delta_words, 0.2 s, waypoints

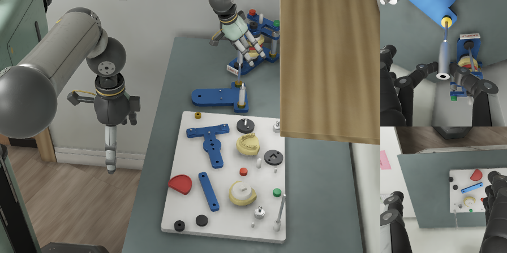R -163 844 823, 0 100 0, 9 0 100, 126, tips 0 -75 145, 23 74 147, 0 74 147, -23 74 147. L 166 1044 1453, 32 93 20, -60 3 80, 13, tips 0 16 144, 23 -77 145, 0 -14 146, -23 -86 142. Base. Camera 1223, 0 70 72, 100 0 0

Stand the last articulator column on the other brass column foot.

R right 0 tipaway 0 L down 3 near 1 tipaway 0 close 12t500486494i500500500m500522490r500499500 B500500500
